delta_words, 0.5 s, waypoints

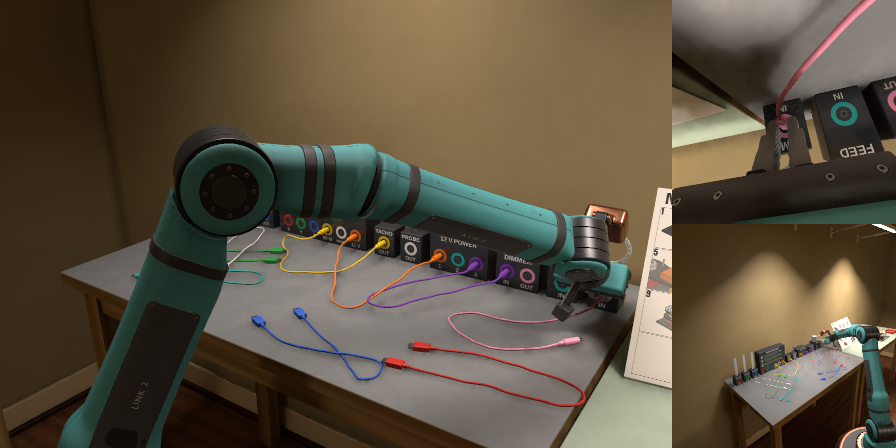R 462 515 1020, 46 65 60, -80 0 60, 10. Camera 561, -1 34 94, 100 3 0

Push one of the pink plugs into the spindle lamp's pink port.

R right 6 away 8 tipaway 1 tipright 1 close 10
